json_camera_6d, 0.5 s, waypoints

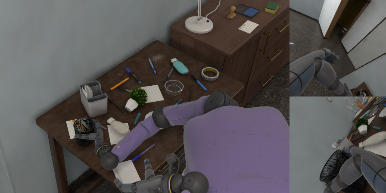R -260 138 1750, -91 -31 26, 40 -52 76, 82, tips 16 -11 104, 26 87 107, 7 87 107. L -32 221 1183, -44 -30 85, 79 -58 21, 83, tips 17 11 104, 26 -92 107, 7 -92 107. Camera 1391, 4 -74 -68
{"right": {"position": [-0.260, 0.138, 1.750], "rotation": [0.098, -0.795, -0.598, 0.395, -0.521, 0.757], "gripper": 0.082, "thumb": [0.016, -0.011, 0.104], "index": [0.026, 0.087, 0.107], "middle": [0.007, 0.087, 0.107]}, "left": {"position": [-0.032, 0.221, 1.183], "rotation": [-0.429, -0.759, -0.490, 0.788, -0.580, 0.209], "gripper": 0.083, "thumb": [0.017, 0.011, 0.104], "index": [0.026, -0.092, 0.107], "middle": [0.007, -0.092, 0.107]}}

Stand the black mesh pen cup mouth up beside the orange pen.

{"right": {"position": [-0.260, 0.144, 1.757], "rotation": [0.086, -0.794, -0.602, 0.398, -0.527, 0.751], "gripper": 0.066, "thumb": [0.017, -0.003, 0.106], "index": [0.026, 0.078, 0.107], "middle": [0.007, 0.082, 0.107]}, "left": {"position": [-0.032, 0.221, 1.183], "rotation": [-0.428, -0.759, -0.490, 0.788, -0.579, 0.209], "gripper": 0.083, "thumb": [0.017, 0.011, 0.104], "index": [0.026, -0.092, 0.107], "middle": [0.007, -0.092, 0.107]}}
